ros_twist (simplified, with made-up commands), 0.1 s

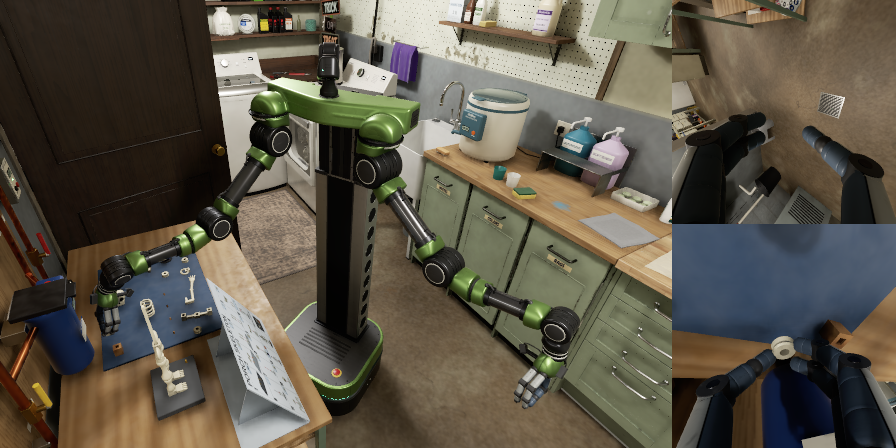R 775 -394 56, 38 13 -92, 5 99 16, 16, tips 0 -17 145, 12 18 146, -12 13 146. L 329 834 102, 60 -17 -78, -65 46 -60, 40, tips 0 29 146, 12 -28 147, -12 -28 147. Base. Camera 1125 692 1069, -71 -43 -55, -52 85 2

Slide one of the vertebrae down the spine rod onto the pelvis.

right_twist: {linear: {x: -0.006, y: 0.008, z: 0.017}, angular: {x: -0.04, y: -0.11, z: 0.00}}
right_gripper: {position: 0.001}
right_thumb: {thumb_x: 0.000, thumb_y: 0.000, thumb_z: 0.000}
right_index: {index_x: 0.000, index_y: 0.000, index_z: 0.000}
right_middle: {middle_x: 0.000, middle_y: 0.000, middle_z: 0.000}
left_twist: {linear: {x: 0.000, y: 0.000, z: 0.000}, angular: {x: 0.00, y: 0.00, z: 0.00}}
left_gripper: {position: 0.040}
left_thumb: {thumb_x: 0.000, thumb_y: 0.000, thumb_z: 0.000}
left_index: {index_x: 0.000, index_y: 0.000, index_z: 0.000}
left_middle: {middle_x: 0.000, middle_y: 0.000, middle_z: 0.000}
cmd_vel: {linear: {x: 0.000, y: 0.000}, angular: {z: 0.00}}
